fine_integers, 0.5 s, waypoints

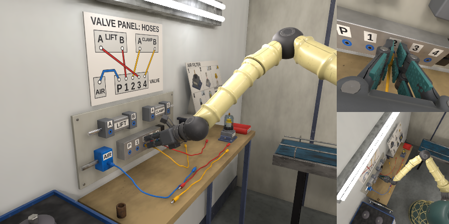R 908 -182 135, 91 -10 -41, -12 -99 -1, 9. Camera 382 558 485, 50 -83 -24, -86 -51 0
90822,-18170,13546,25864,-1599,16759,946

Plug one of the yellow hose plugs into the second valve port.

92185,-18170,13575,25820,-1572,16883,20
